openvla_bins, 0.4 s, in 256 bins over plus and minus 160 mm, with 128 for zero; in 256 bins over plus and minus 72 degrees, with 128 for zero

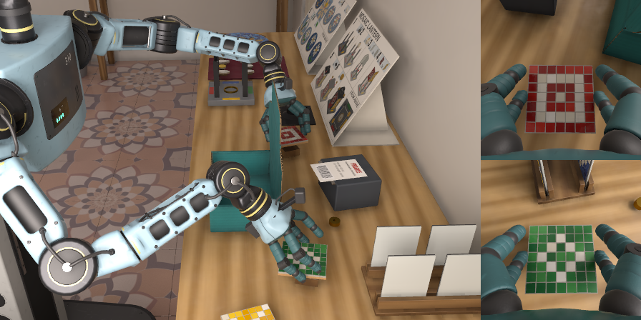R 132 179 1023, 71 65 27, -17 53 -83, 81, tips 19 -49 131, 19 48 131, -19 51 131, -19 -51 130. L 129 -74 1433, 22 97 -13, -94 18 -27, 80, tips 19 48 132, 19 -48 131, -19 -51 131, -19 51 130. Base. Camera 766, -1 -85 -53

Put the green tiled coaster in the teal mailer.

63 107 98 128 116 121 184 128 128 128 128 128 128 128 126 128 128 130 128 92 127 113 127 111 117 183 128 128 128 128 128 128 128 130 128 128 127 129 128 128 128
